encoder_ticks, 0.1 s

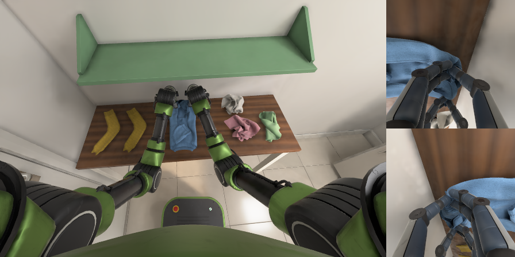R joints -23 25 89 -16 -58 -156, 694 13 867, 29 11 -95, -96 -3 -29, 0, tips 0 -8 146, 12 5 146, -12 5 147. L joints -12 19 98 -14 -61 -159, 685 114 866, 30 -6 -95, 95 13 29, 0, tips 0 5 146, 12 -6 147, -12 -7 146. Torso joints 540. Base. Camera 104 0 1531, 52 0 -85, 0 -100 0
1783,2333,3055,1867,1385,272,0,0,-8,146,12,5,146,-12,5,147,1907,2262,3163,1888,1352,245,0,0,5,146,12,-6,147,-12,-7,146,540,0,0,2048

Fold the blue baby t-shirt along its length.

1770,2284,3142,1838,1411,287,0,0,16,132,12,-12,137,-12,-15,137,1894,2215,3243,1855,1383,266,0,0,-20,131,12,14,137,-12,12,137,540,0,0,2048
